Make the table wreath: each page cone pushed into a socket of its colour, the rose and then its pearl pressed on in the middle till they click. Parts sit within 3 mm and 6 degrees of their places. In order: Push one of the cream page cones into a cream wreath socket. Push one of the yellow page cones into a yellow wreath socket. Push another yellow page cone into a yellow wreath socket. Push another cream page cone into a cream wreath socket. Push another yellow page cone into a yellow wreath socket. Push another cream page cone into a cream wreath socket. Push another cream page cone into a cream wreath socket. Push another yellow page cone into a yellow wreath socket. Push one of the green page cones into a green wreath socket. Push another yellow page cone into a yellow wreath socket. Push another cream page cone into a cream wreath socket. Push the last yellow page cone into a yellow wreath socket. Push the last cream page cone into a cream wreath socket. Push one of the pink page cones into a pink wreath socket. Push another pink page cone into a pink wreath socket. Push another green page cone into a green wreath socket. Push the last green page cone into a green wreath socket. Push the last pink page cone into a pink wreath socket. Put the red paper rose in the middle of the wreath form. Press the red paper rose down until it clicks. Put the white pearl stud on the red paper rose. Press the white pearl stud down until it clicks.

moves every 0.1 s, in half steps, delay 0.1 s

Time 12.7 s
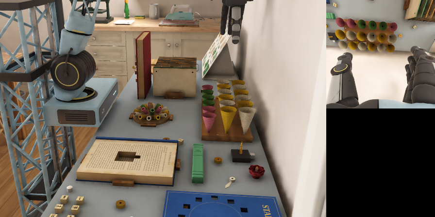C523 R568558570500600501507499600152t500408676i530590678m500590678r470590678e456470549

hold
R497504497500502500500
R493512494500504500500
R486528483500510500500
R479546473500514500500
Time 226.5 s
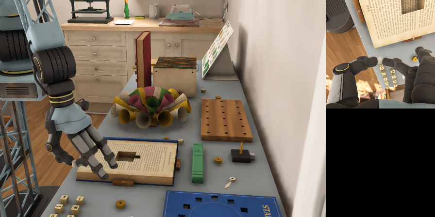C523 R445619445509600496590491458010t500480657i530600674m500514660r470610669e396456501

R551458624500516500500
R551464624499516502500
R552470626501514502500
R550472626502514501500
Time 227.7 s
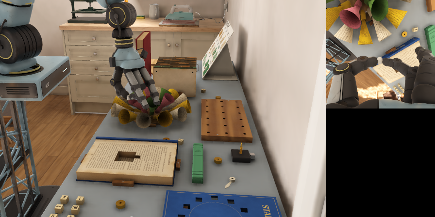C523 R476603521506599492572490431010t500480657i530600674m500514660r470610669e401445543

R550512628502516499500
R547524623502514499500
R540534604502514499500
R534540581502512499500
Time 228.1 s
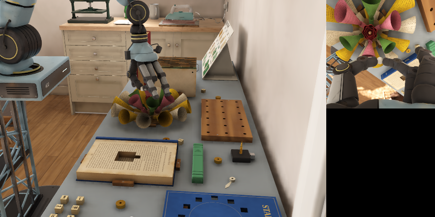C523 R486607548505600492563491423010t500480657i530600674m500514660r470610669e411448550

R522534552502508499500
R511524533502504499500
R504510514
hold
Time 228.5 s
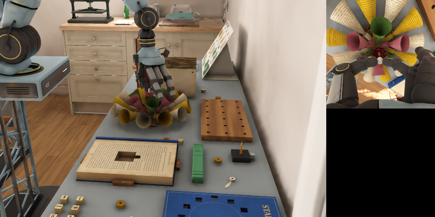C523 R489612556505600492560491420010t500480657i530600674m500514660r470610669e418451553

R500500500
hold
hold
R501502498
R501506496
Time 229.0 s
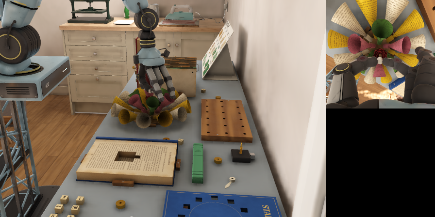C523 R489612556505600493560491420010t500480657i530600674m500514660r470610669e418451553

R501510496
R503512497
R501510498
R501508498
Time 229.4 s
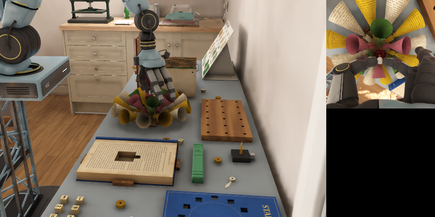C523 R490614556505600493560491420010t500480657i530600674m500514660r470610669e420452553

R500506500
R500506500
R500506500
R500504500
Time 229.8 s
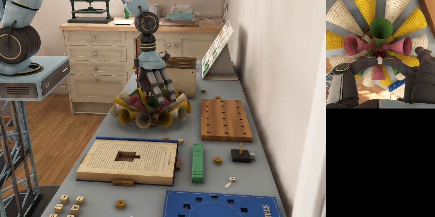C523 R490616556505600493560491420010t500480657i530600674m500514660r470610669e421453553

R500502500
R500502500
R500504500
R500504500
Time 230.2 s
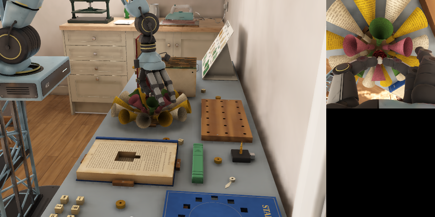C523 R490616556505600493560491420010t500480657i530600674m500514660r470610669e421453553

R500504500
hold
hold
hold
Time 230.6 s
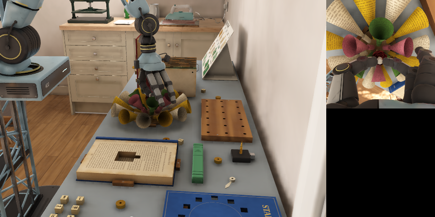C523 R490617556505600493560491420010t500481657i530600674m500514660r470610669e422453553

Rt500501499m500498499r500501500
R500500500t500499500m500499500
Rm500501500
Rt500499500
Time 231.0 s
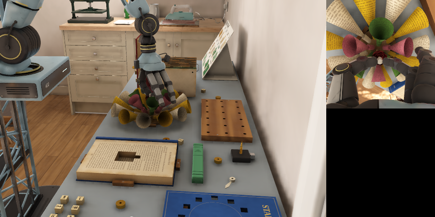C523 R490617556505600493560491420012t500480657i530600674m500515660r470610669e422453553

R500498500502500501500t500499500m500501500r500498501
R500496500503502503500t500498500m500502500r500500501
R501490498505502504500t500496500m500503500
R501484496507500506500t500502501i500525483m500499500r500516487
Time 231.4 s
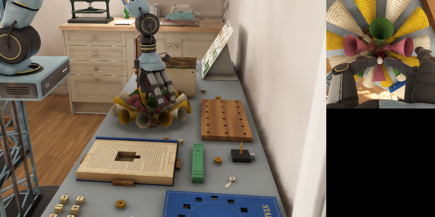C523 R490616556504600495559493420016t500478657i530600674m500517660r470609669e421453552

R501482496507500506500t500506501m500495500
R501484498507500504500m500495500
Rt500506500m500495500
R500500500t500504500m500495500
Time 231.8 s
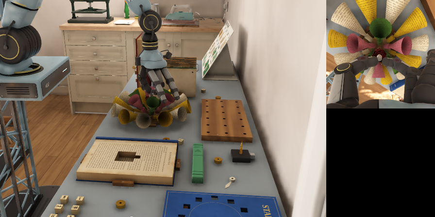C523 R490613555501600499560498420006t500483658i530624657m500513660r470624657e420452549

Rt500504500m500495500
Rt500504500m500495500
Rt500504500
Rt500505500
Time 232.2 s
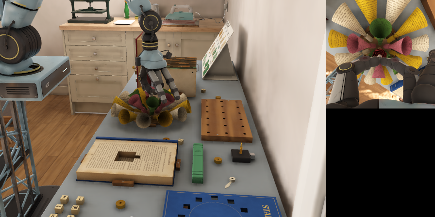C523 R490613555501600499560499420000t500487659i530624657m500508660r470624657e420452549

Rt500501499m500497499r500500501
Rt500502498i500496504m500496498r500497503
Ri500494505m500495498r500494505
Ri500493506m500496498r500493506
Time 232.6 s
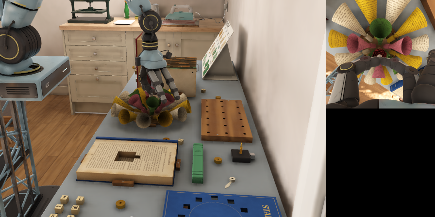C523 R490613555501600499560499420000t500488658i530622659m500507660r470622659e420452549

R500502500i500492506r500492506
R500506500i500493505r500493505
R500510500t500501499i500493505m500497498r500493505
R498512499t500504498i500496503m500494497r500496503
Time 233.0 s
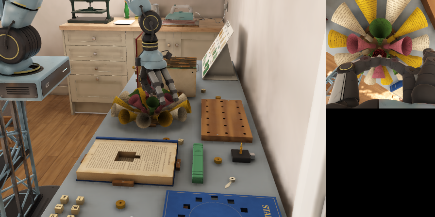C523 R490614555501600499560499420000t500488657i530613666m500507660r470614665e421453549

Rt500506497i500495504m500490494r500494504
R500508500499500502500t500507497i500492505m500488494r500492505
Ri500492505r500492505
Ri500493504m500489495r500492505
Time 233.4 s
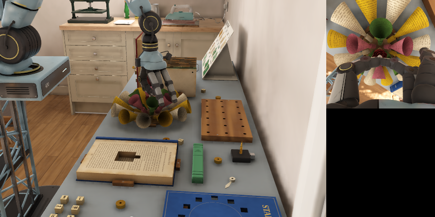C523 R490614555500600499560499420000t500488656i530606671m500506659r470606671e421453549

Ri500493504r500492505
R501508498i500494503r500493503
Ri500495502
Ri500496501r500497501
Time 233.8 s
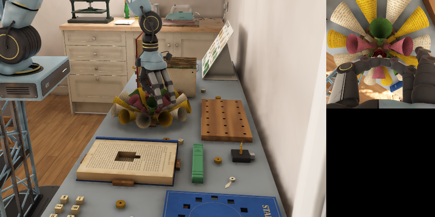C523 R490614555500600499560499420000t500488656i530596675m500506659r470596675e421453549

Ri500496501r500498501
R500500500t500506498i500499500m500490495r500500501
R500498500t500502500i500511495m500496498r500510495
R501494498t500499501i500523487m500503500r500523486
R501484498t500494501i500522487m500510501r500523485
R500466500t500491501i500516489m500512500r500519486
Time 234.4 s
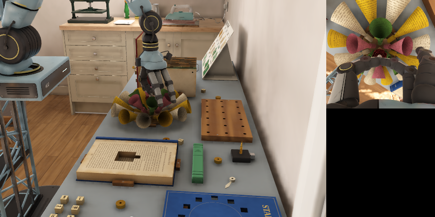C523 R490614555500600499560499420000t500487657i530610668m500508660r470610668e420452549

R500440500t500488501i500511491m500513501
R500416500t500488500m500513500r500505495
R501394498t500487501m500512500
R501386498t500488500m500512500
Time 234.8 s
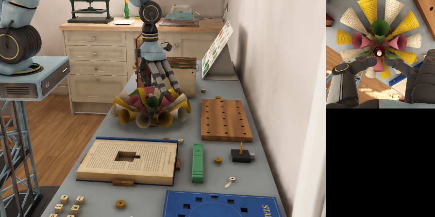C523 R490600555501600499560499420024t500476658i530624658m500523660r470624658e408447550

R500394500t500491501i500501499
R500416500
R502444501t500497500
R502466501
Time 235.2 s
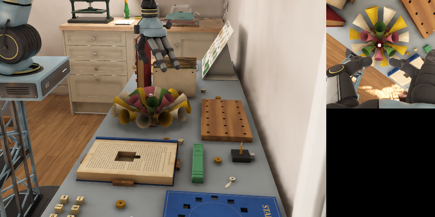C523 R490580555501600499560499420044t500465658i530623658m500533660r470624657e396443551

hold
R500496500i500502498
hold
hold
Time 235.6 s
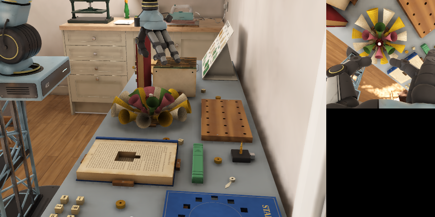C523 R490578555500600499560499420045t500465658i530623658m500533660r470624657e395443551

hold
hold
hold
hold
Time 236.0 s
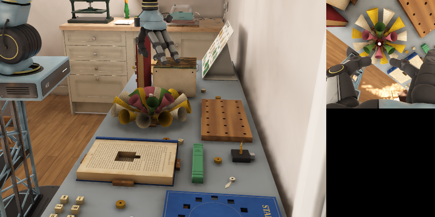C523 R490578555500600499560499420045t500465658i530623659m500533660r470624657e395443551

hold
hold
hold
hold
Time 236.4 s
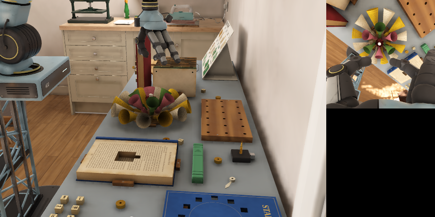C523 R490578555500600499560499420045t500465658i530623659m500533660r470624657e395443551

done
